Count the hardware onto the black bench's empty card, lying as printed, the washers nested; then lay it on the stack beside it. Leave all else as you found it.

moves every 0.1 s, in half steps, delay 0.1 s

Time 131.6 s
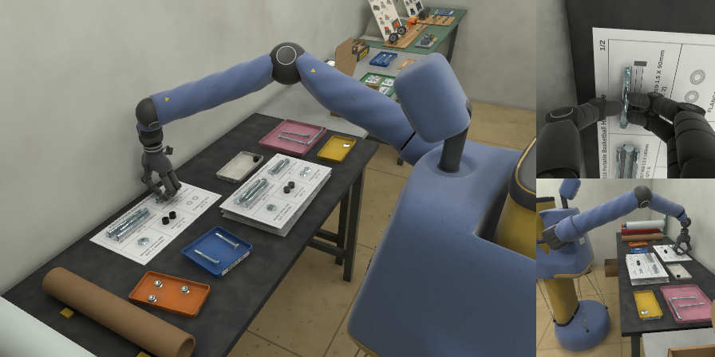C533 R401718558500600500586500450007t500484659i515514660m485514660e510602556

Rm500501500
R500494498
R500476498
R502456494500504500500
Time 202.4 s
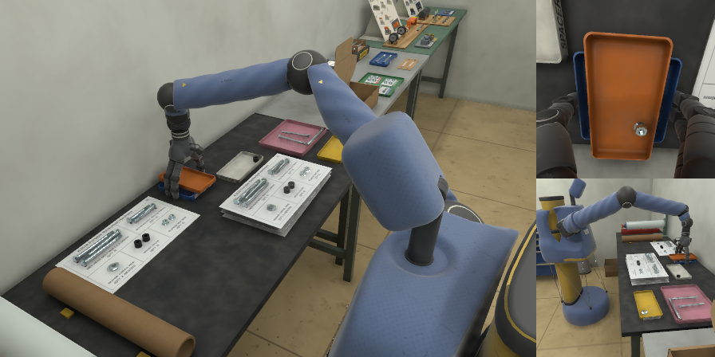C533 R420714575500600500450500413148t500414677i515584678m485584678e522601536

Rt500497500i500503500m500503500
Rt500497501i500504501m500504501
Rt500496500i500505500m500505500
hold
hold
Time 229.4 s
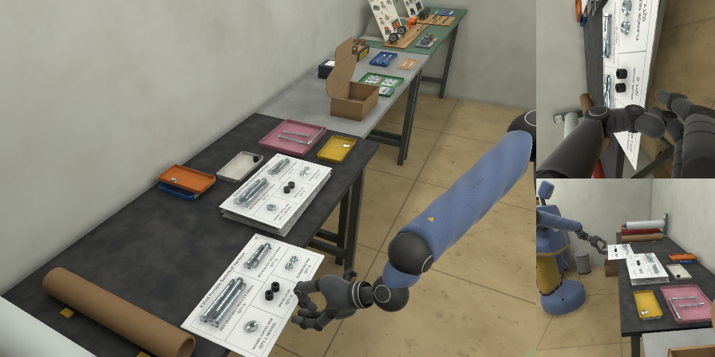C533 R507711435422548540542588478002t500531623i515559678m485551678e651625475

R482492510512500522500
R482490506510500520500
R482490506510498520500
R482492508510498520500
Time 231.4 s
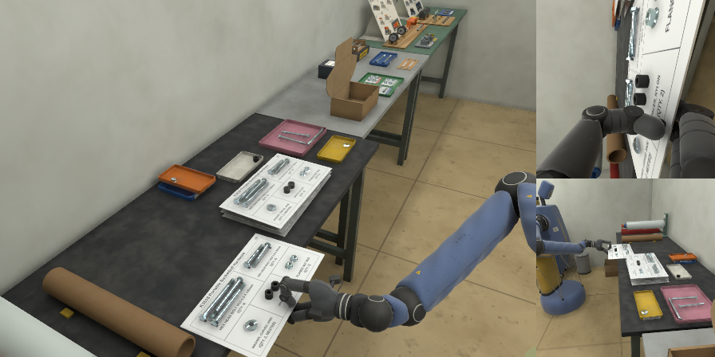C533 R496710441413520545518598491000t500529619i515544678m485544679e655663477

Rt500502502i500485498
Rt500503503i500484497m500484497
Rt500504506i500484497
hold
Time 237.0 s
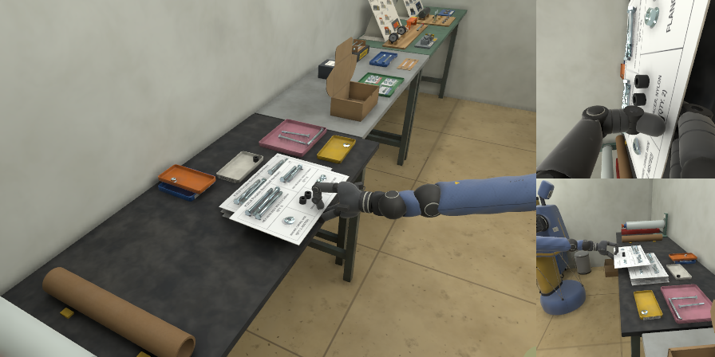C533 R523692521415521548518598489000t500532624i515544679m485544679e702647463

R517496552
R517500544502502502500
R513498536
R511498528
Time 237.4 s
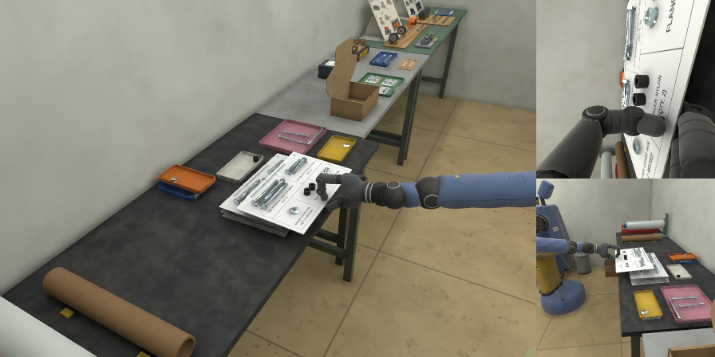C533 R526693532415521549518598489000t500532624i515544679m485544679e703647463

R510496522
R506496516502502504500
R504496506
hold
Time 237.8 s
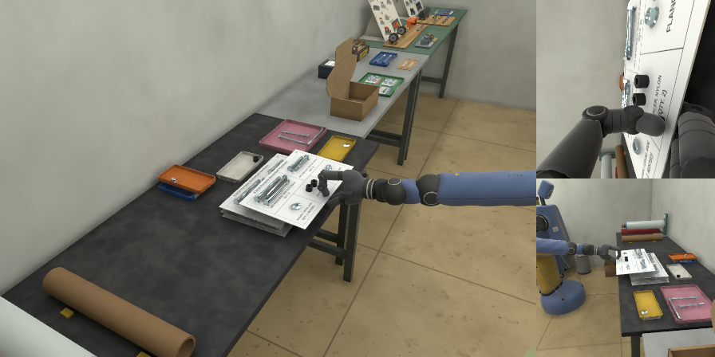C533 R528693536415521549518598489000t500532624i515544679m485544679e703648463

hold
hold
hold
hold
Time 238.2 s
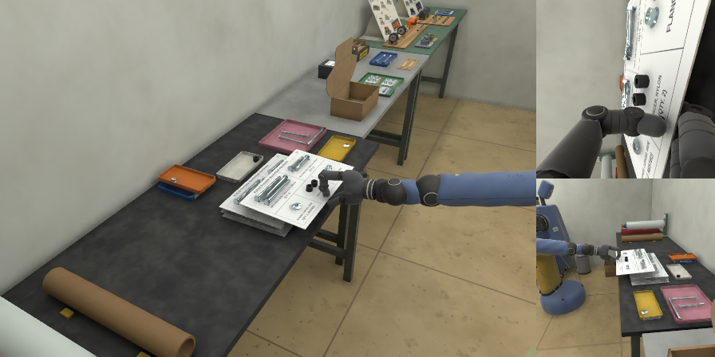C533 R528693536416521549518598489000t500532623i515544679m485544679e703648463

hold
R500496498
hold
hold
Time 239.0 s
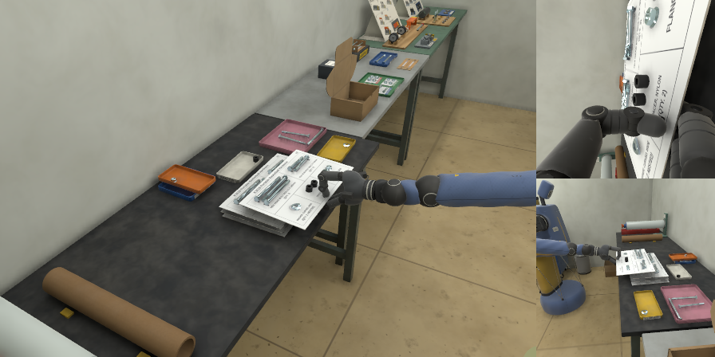C533 R528695536416521549518598489000t500532624i515544679m485544679e702648463

R496504500
hold
R500496498
R500494496
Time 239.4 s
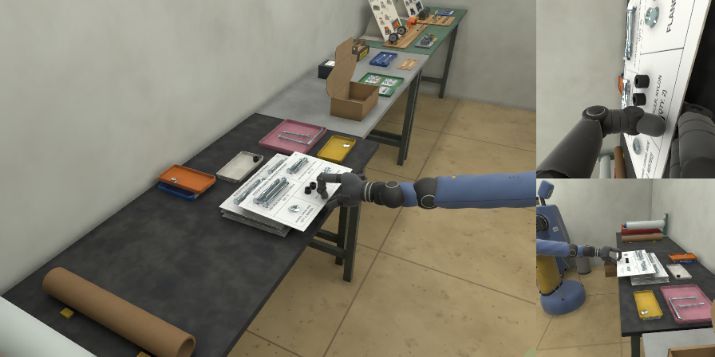C533 R527696536416521549518598489000t500532624i515544679m485544679e702648464

hold
Rt500501507i500512500m500512500
Rt500501510i500516500m500516500
Rt500500510i500516500m500516500
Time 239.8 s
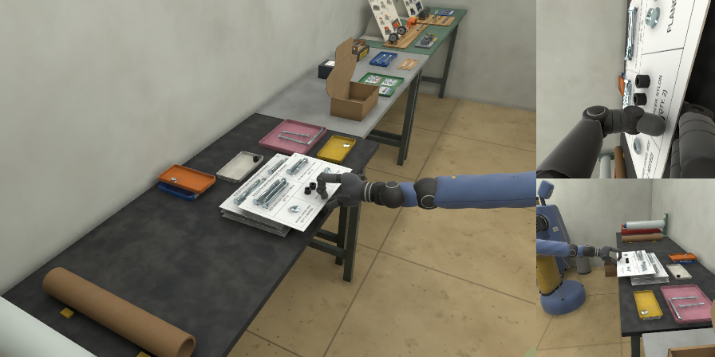C533 R527696536415520549517598490000t500533629i515552679m485552679e702648464

Rt500499503i500517499m500517499
R500502498500500498500t500500498i500508499m500508499
Rt500500496i500501499m500501499
Rt500499498i500496500m500496500
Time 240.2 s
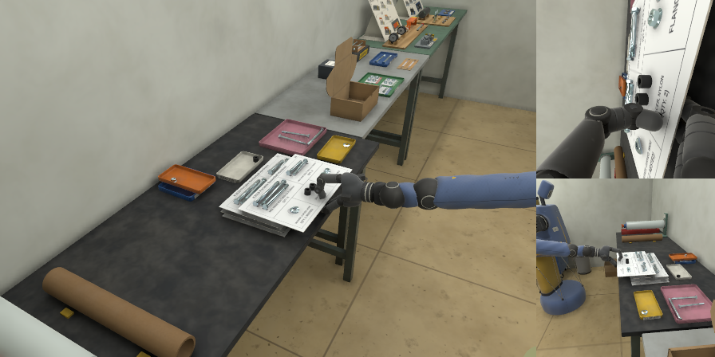C533 R527696536416520549518598490009t500533630i515564678m485564678e701648464

Rt500498499i500496500m500496500
Rt500498499
Rt500499498
Rt500499497
Rt500500496
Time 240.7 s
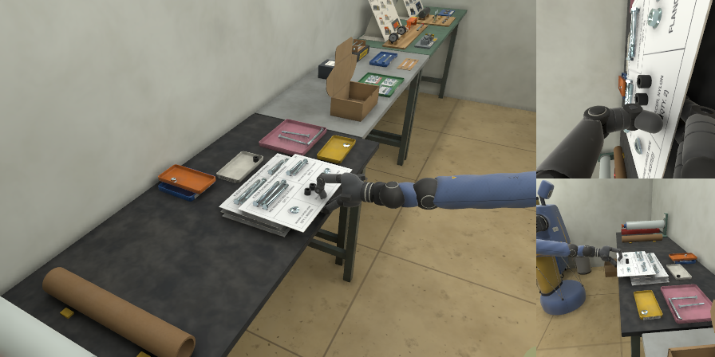C533 R527696536416520549518598490008t500531628i515561678m485561678e702648464

Rt500500496
R502494496t500501496
R512492490
R526490482t500501500
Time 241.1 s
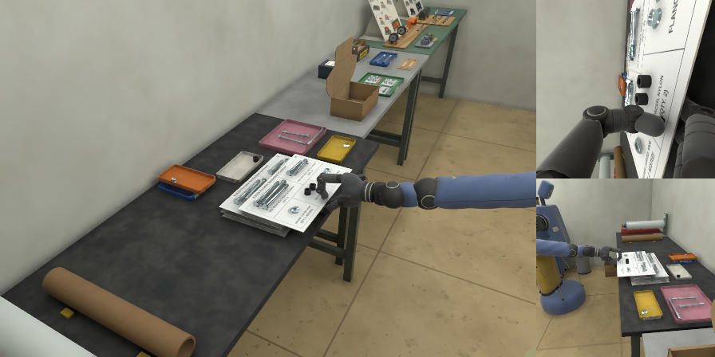C533 R527696536416520549518598490008t500531624i515561678m485561678e702648464

R540492475502500502500t500500499
R549494471t500499498
R553498467t500498498
R551496469500498502500t500498498
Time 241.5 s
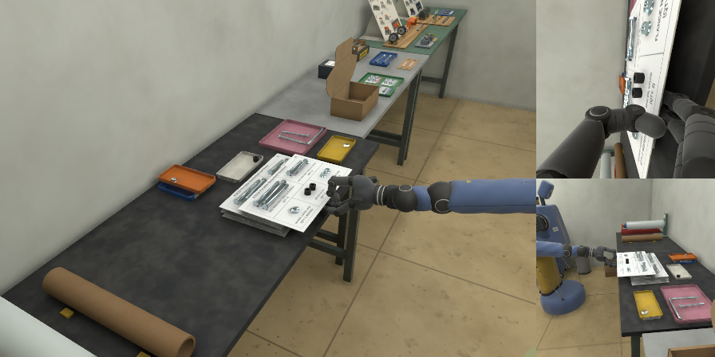C533 R538695530415519550517598490008t500531621i515561678m485561678e713651458

R543488473t500499498
R532478479502498502500t500500499
R518470486502500502500
R506470494t500500501
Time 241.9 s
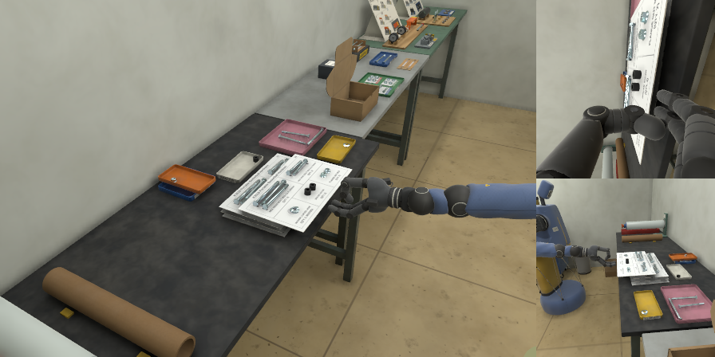C533 R545692526415518549515598491009t500530620i515561678m485561678e721653453

R492480502t500501502
R482490508
R474496512t500501502
R472496515
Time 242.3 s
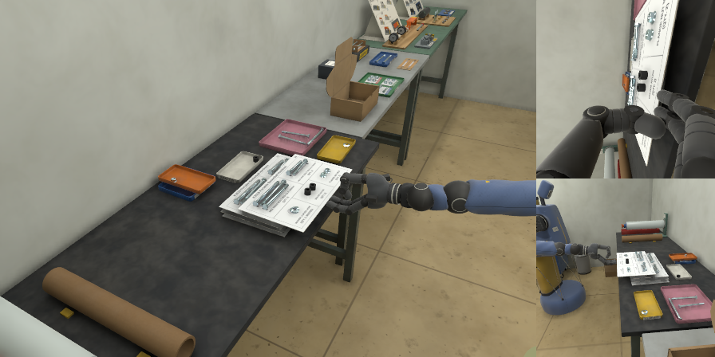C533 R542690528415518549515598491008t500531622i515561678m485561678e718652455

R468496515t500499498i500499500m500499500
R466496517e462486521
R464496517i500498500m500498500e460484523
R464494517t500499499
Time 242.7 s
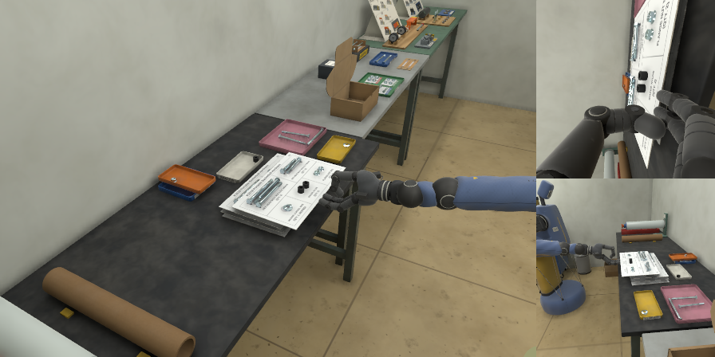C533 R535690532415518549515598491008t500530620i515561678m485561678e711649459

R468496515m500498501
R470494513
R474494512
R478494510
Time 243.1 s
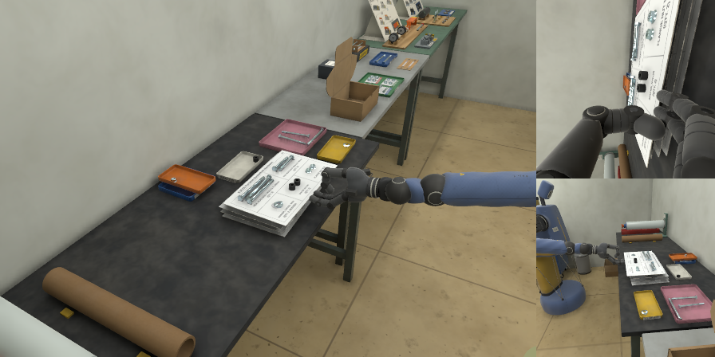C533 R528690535415518549516598491009t500529620i515561678m485560679e704648463

R484496508
R488496504
R496496498
R506496494
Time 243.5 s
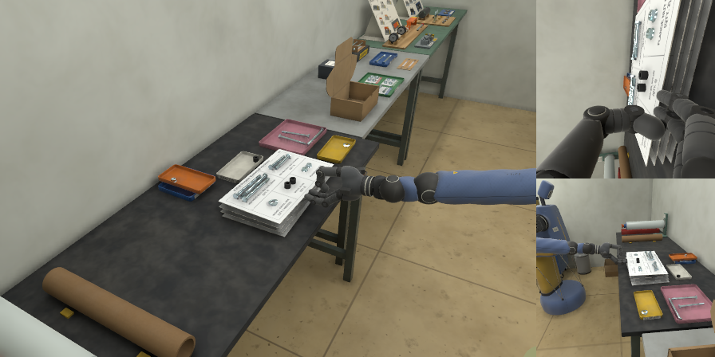C533 R526690537415518549516598491009t500529620i515560678m485560679e702648464

R514496490
R516496488t500500499i500501500m500501499
R510496490i500501500
Rt500500501
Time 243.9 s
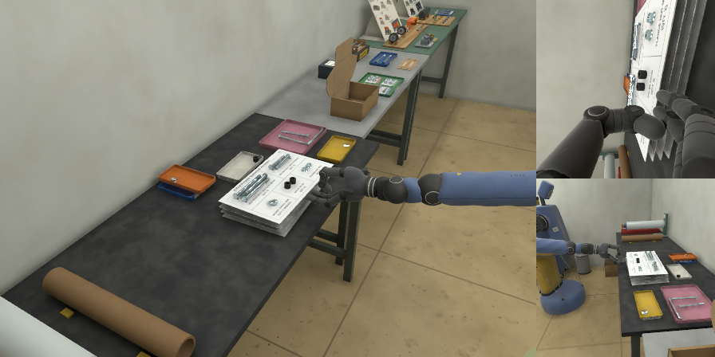C533 R529690535415518550515598491008t500529619i515560678m485560678e705648462

hold
Rt500501501
Rt500501501
Rt500501502
R502496498t500501502
hold
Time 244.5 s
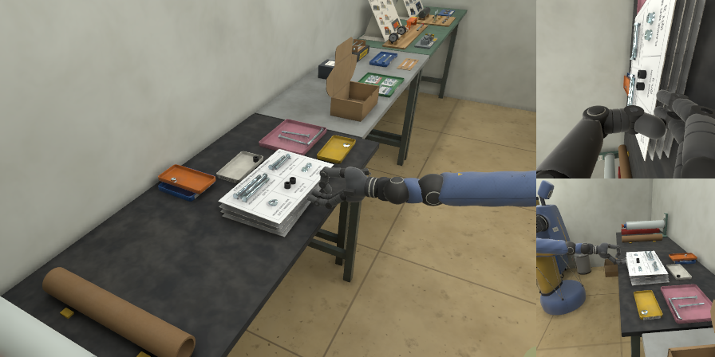C533 R529690535415518550515598491008t500530622i515560678m485561678e705648462

Rt500499498
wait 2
R514492490t500474526i500480490m500479490
R528484481t500447548i500488500m500487500
R540474475t500420551i500500501m500500501
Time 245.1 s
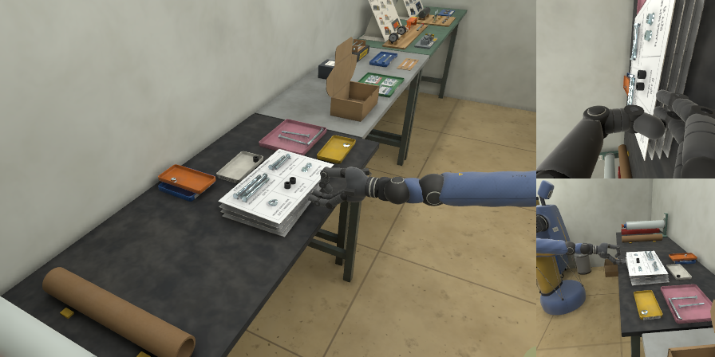C533 R531689534415518550515598491008t500520633i515550674m485550674e708649460

R541466473t500423532i500518505m500518505
R534464477t500445512i500524502m500520502
R526466482t500460502i500527501m500522501
R516472486t500470500i500527500m500523501
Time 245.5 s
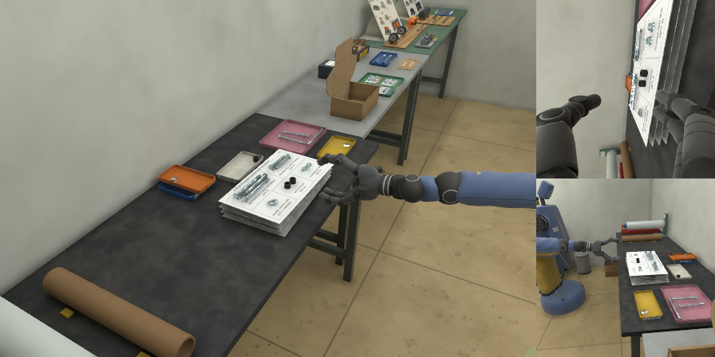C533 R539683529415517550515598491108t500435678i515567679m485565678e716650456

R514478490t500482500m500523500
R508486492t500491500i500510499
R502492496t500495499
Rt500495499
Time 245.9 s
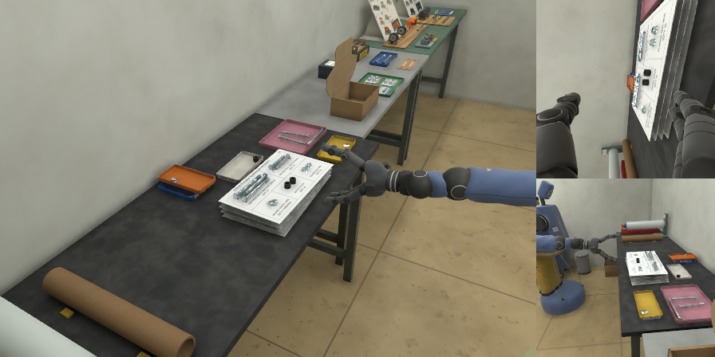C533 R541680528415518550515598491152t500412678i515590678m485591678e719650454

Rt500497499
R498492496
R496478490498502500500
R492462482492506498500
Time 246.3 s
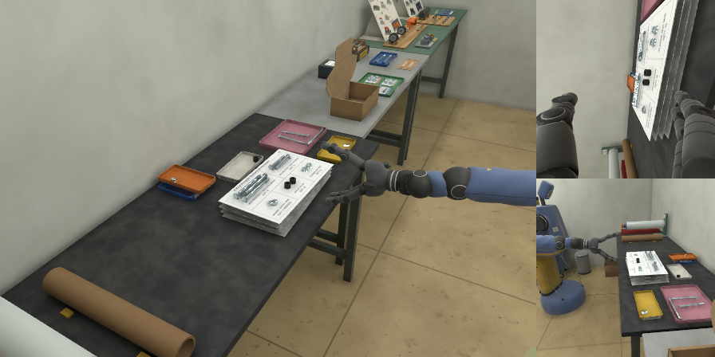C533 R541679528415518550515598491152t500408677i515591678m485591678e719650454

R484456478482516496500e482472510
R478458476474522494500
R472464475472526493500
R470472475470528491500
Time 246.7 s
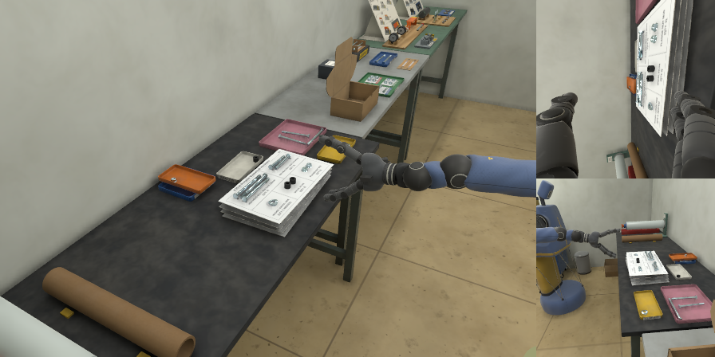C533 R537671524422527556516596476152t500408677i515591678m485591678e712643458

R464480475470528491500
R462484475470528491500
R460490477470528491500
R458492477470528491500
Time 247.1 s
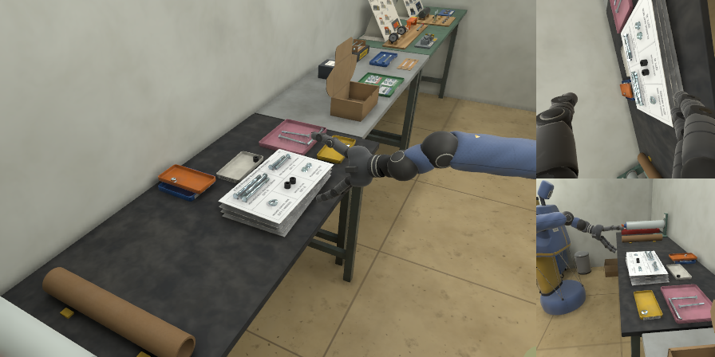C533 R531669520434543562513587453152t500408677i515591678m485591678e695631465

R458494477470528489500
R458494477470528489500e384426520
R460494477470528491500e386428512
R460494477470528491500
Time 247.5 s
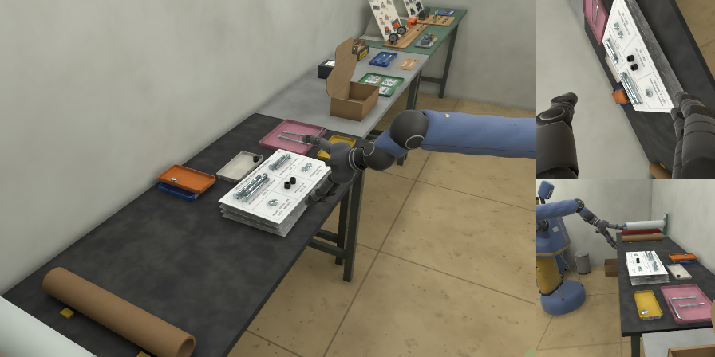C533 R523669516449559562506575434152t500408677i515591678m485591678e672616469

R458496477470528491500
R456498477470528489500e388438496
R458498477470528489500e394418482
R458494477470526491500e399410470
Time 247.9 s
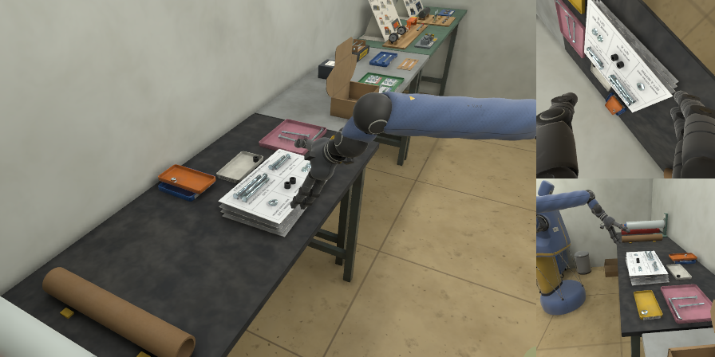C533 R514669512464574556495559419152t500408677i515591678m485591678e650602468

R460494479470526491500e403416464
R462498481470526491500e403426462
R460498481470526491500e403442464
R460500481470526493500e403456466
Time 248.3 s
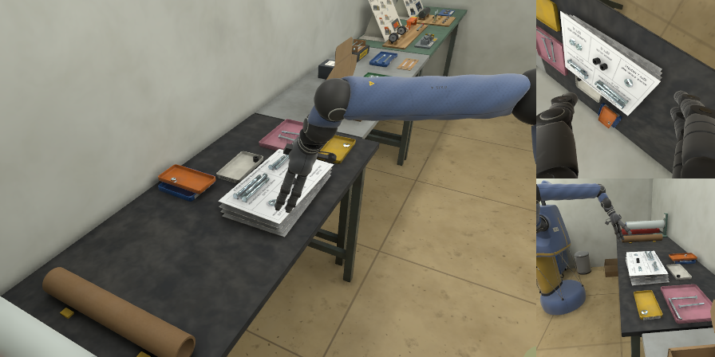C533 R507669508478587544482541411152t500408677i515591678m485591678e630585460

R460502481472526493500e405470470
R462502481472526493500e404486476
R462506481472526491500e405490472
R462508481470526493500e403496470
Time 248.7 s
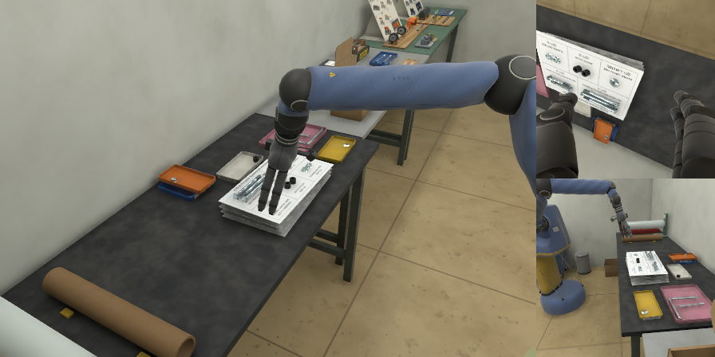C533 R499671504490596527465522409152t500408677i515591678m485591678e610580453

R462506481472524493500e401498468
R464508483472524493500e401508470
R468506485474522494500e405512470
R472506487480518494500e417514470
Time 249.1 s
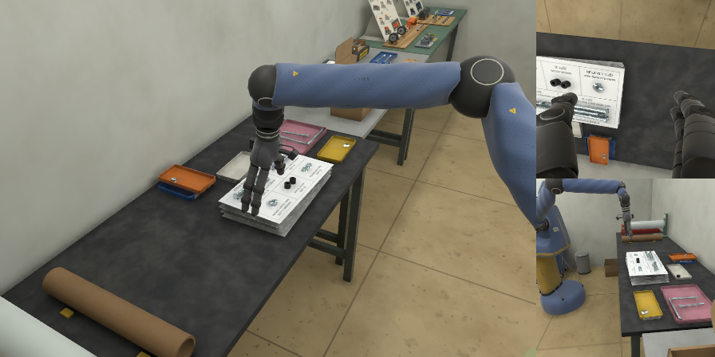C533 R491673500498600508449505414152t500408677i515591678m485591678e591580447

R484500490488512498500e446508481
Re478510496
R502496498500500500500
hold
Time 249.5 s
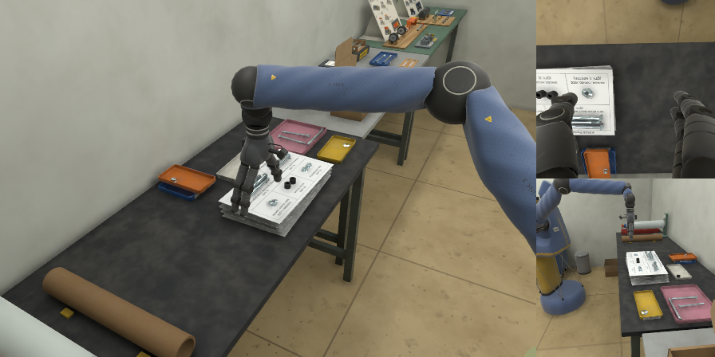C533 R488673499500600500443500418152t500408677i515591678m485591678e586580444

hold
hold
hold
B501500500
